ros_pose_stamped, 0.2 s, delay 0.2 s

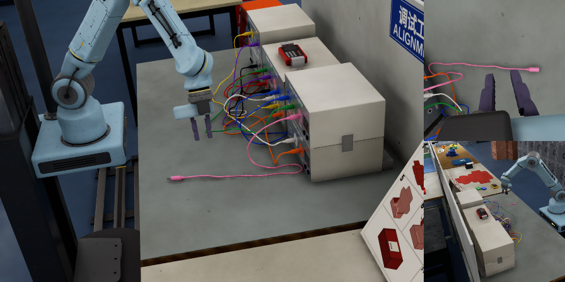R 445 -356 153, 3 -39 -92, -100 -5 -1, 24. Base. Camera 380 -1637 889, 5 86 -51, 99 -13 -11
pose: {position: {x: 0.4447, y: -0.3559, z: 0.1534}, orientation: {x: 0.709, y: -0.677, z: 0.147, w: 0.133}}
gripper: {position: 0.0235}
base: {forward: 0.0000, left: 0.0000, turn_left: 0.000}

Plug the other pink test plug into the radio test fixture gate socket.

pose: {position: {x: 0.4026, y: -0.3564, z: 0.1280}, orientation: {x: 0.431, y: -0.880, z: 0.085, w: 0.181}}
base: {forward: 0.0000, left: 0.0001, turn_left: 0.000}
